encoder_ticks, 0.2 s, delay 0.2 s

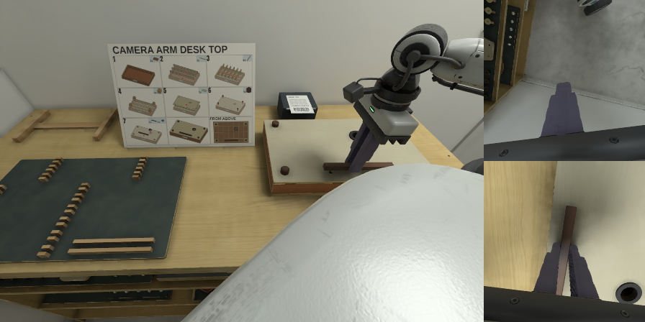R joints 85 121 -80 129 -84 92 -41, 210 -491 92, 1 1 -100, 76 -65 0, 15. L joints 90 82 -70 123 101 -107 115, 336 368 160, 0 0 -100, -95 31 0, 0. Torso joints 356. Base. Head -42 46. Camera 130 -54 466, 52 -46 -72, -67 -74 0
3010,3423,1134,3514,1090,3091,1584,15,3076,2982,1251,3444,3199,831,3352,0,356,0,0,2048,1570,2572

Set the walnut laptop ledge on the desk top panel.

3004,3427,1119,3520,1076,3071,1585,0,3076,2982,1251,3445,3199,831,3352,0,356,0,0,2048,1570,2572
